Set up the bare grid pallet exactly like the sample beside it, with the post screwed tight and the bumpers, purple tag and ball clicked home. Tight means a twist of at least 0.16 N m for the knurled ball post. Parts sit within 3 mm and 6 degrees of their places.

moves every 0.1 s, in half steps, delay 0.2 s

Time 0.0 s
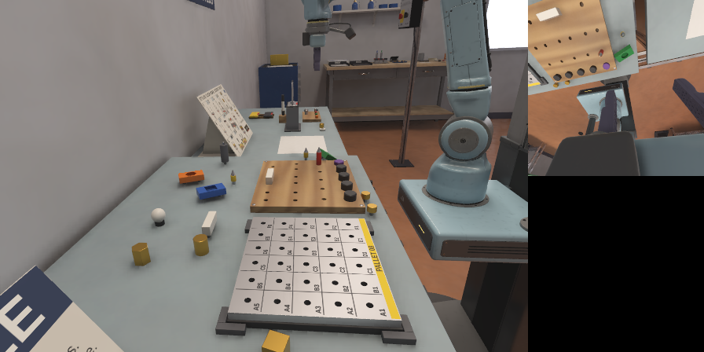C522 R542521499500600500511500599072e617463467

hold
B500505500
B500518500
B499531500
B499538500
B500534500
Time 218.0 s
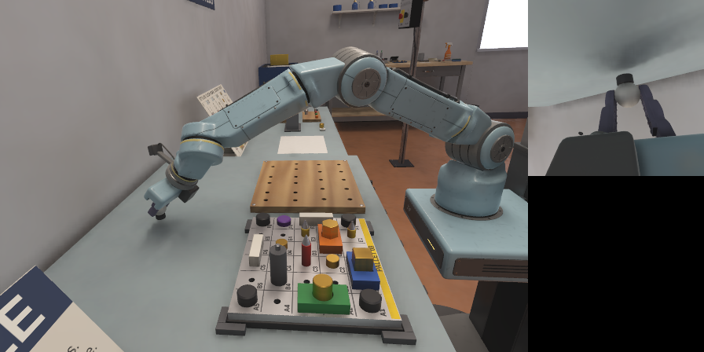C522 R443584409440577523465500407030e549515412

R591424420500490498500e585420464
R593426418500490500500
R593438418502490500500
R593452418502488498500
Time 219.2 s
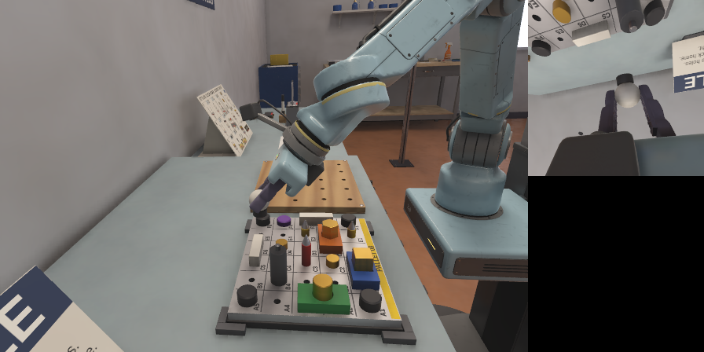C522 R501558358436577507488500401030e595481393

R502514500
hold
hold
hold
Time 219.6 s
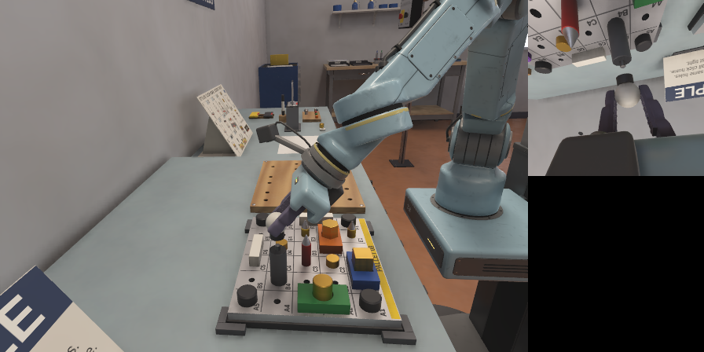C522 R506564354436577506490500400030e597482389

hold
R500506498
R502514498
R502514498
R500510498
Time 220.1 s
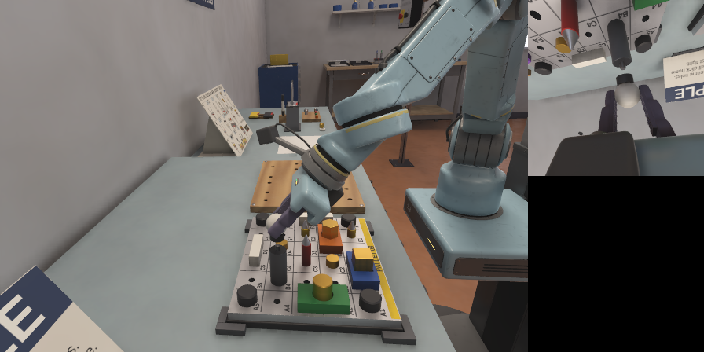C522 R506564354436577506490500400030e597483389

R500508500
R500508500
R500508500
R500508500e506506489
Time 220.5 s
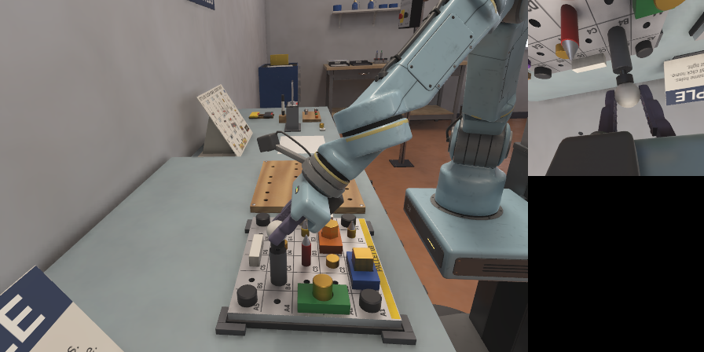C522 R506567353436577506490500400030e597484388

R500508500e506506489
R500508500e501504494
Re500502498
R500504500
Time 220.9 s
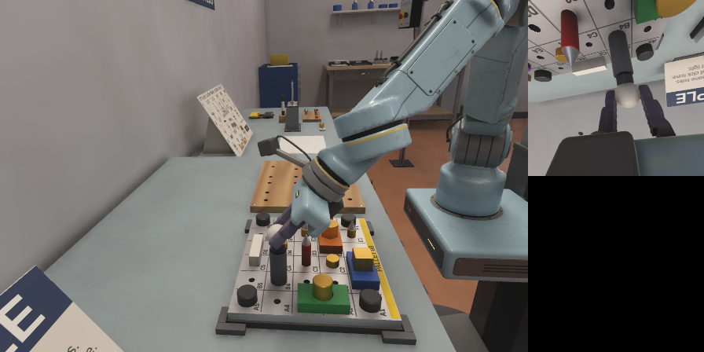C522 R506568353436577506490500400030e597485386

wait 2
R500508500
R500512500
R500516500502500500500
R500520500
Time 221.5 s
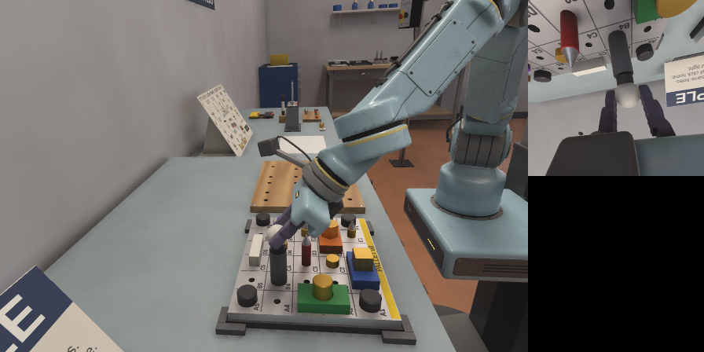C522 R506568353436577506490499400030e597485386

hold
hold
R500512498
R500506498
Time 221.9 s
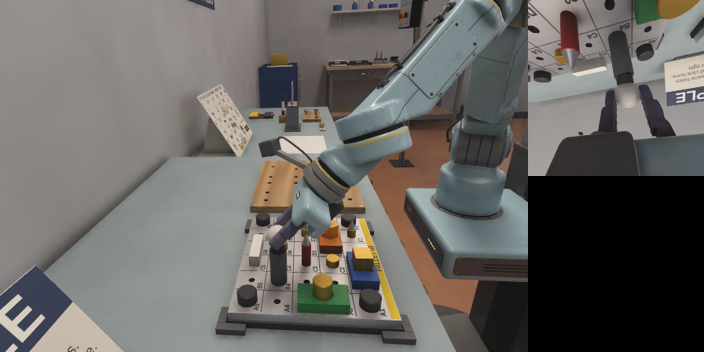C522 R506569353435576506490499400030e598485385

R500502498
R500496498
hold
hold
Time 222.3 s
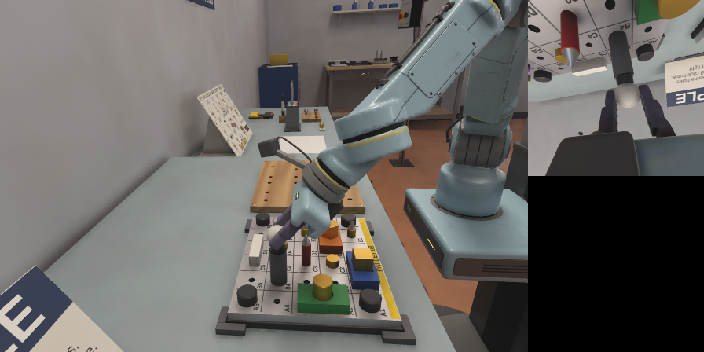C522 R506569353436576507490500400030e598485385

R500498500
R500500500500500500510
R500500500500500500507
hold
hold
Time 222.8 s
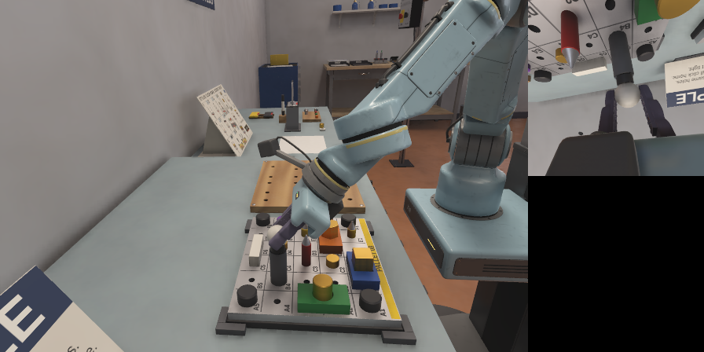C522 R506569353436577507490500400030e597485386

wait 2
R500498500
R500494502
R500482502
R500468502
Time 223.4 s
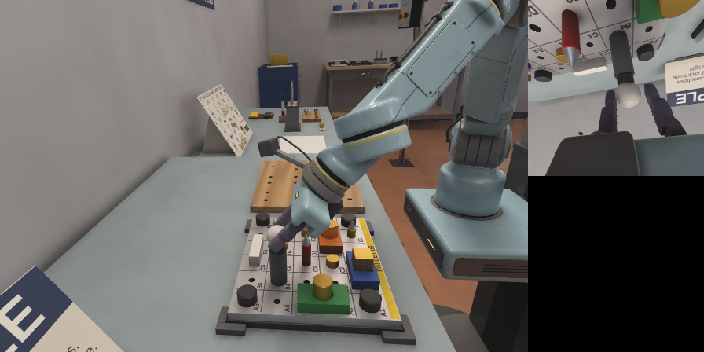C522 R506568354436577507490500400037e597485386

R501450508499500494500
R505436517499500486515
R509432537497500472500
R514438552496500458500
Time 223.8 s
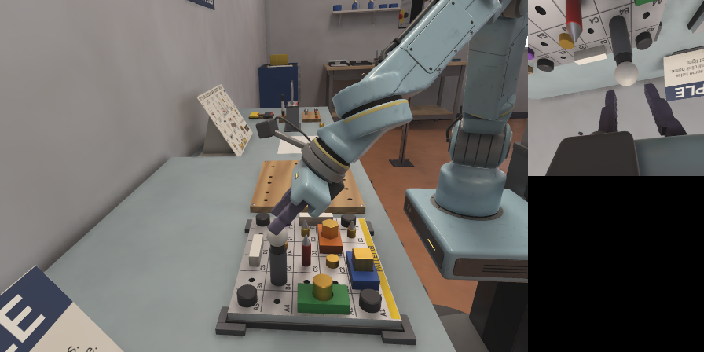C522 R506560355438579506490500400037e598482390

R516440564495500448500
R519446562494500446500
R519448562492500447500
R515468548494500456500
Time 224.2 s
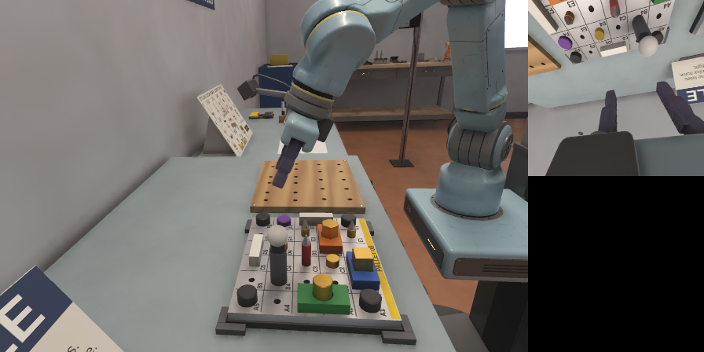C522 R509546367466594504490501400052e593476406

R511486539496500466500
R507500529497500474500e466510526
R503510518499502484500e474508523
R499516508
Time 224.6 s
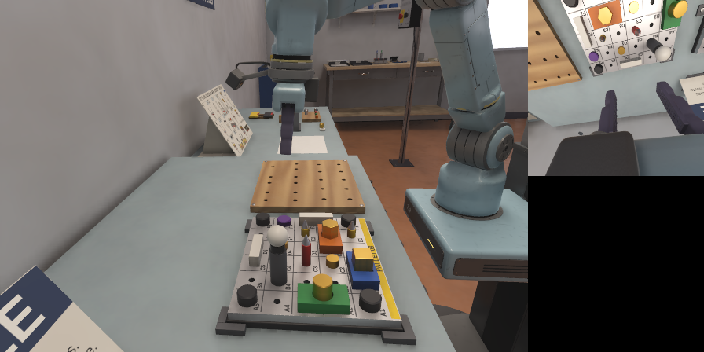C522 R512540377495600500491500400052e587476414

R502512500
hold
hold
hold
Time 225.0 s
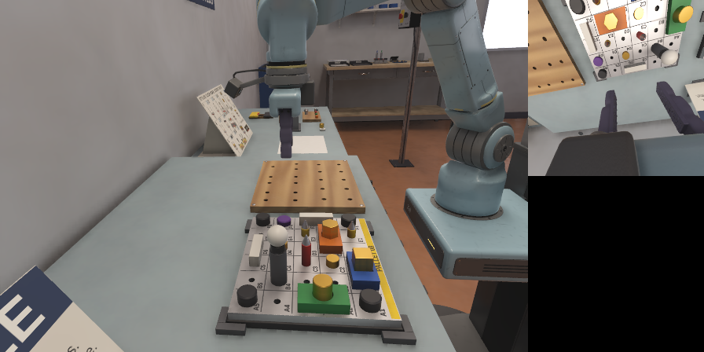C522 R512542378500600500490500400052e584477417

hold
hold
hold
hold
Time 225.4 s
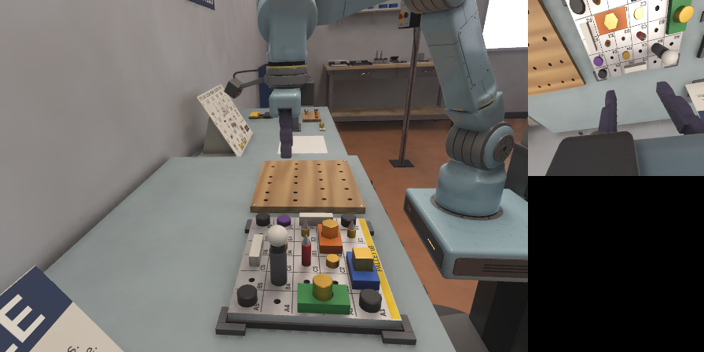C522 R512542378500600500490500400052e584477417

hold
hold
hold
hold
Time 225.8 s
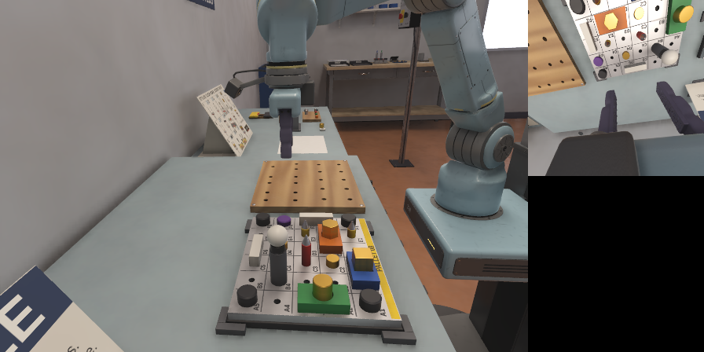C522 R512542378500600500490500400052e584477417

done
